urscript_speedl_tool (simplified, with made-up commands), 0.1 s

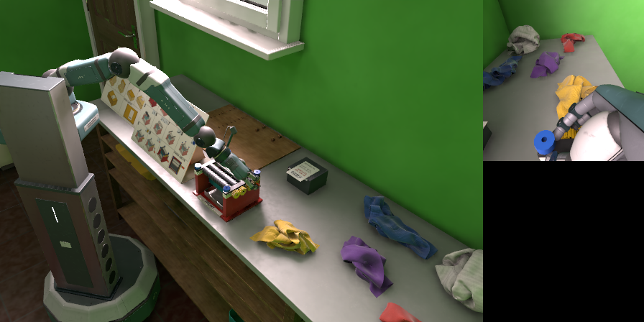R 67 901 1123, 60 71 36, 38 14 -91, 22, tips 13 27 123, 21 53 121, 1 76 126. Base. Camera 1890, 1 59 80, 100 -2 0

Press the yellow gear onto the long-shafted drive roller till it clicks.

speedl(in_tool([-0.014, -0.016, -0.001, 0.00, 0.00, 0.00]), a=5)
rq_move(236)
set_thumb([0.000, 0.000, 0.000])
set_index([0.000, 0.000, 0.000])
set_middle([0.000, 0.000, 0.000])
set_base([0.000, 0.000, 0.00])
